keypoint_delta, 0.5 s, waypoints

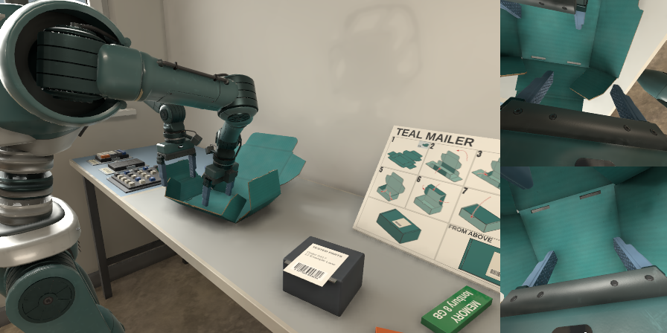R -115 405 997, -21 96 16, 62 0 78, 99. L -234 336 991, 1 100 0, -67 1 -74, 100. Base. Camera 422, -1 29 96, 100 2 0

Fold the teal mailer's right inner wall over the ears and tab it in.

R500515500498499494502501502 L530502524500500500500500499 B500500500
